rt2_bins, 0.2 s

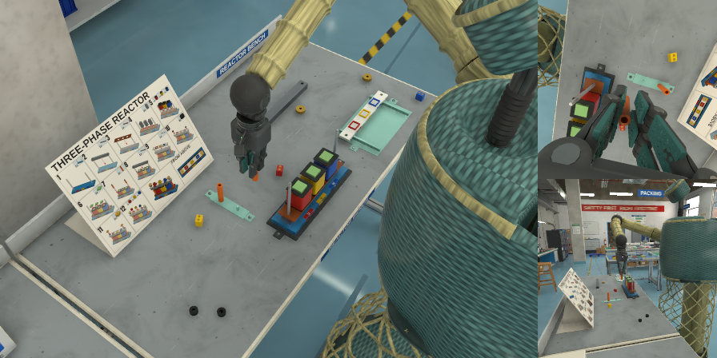R 530 112 229, 0 0 -100, 99 12 0, 15. Base. Camera -100 744 1253, 43 -47 -77, -74 -68 0

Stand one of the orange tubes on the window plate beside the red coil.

0 100 115 143 128 128 128 255 128 128 128
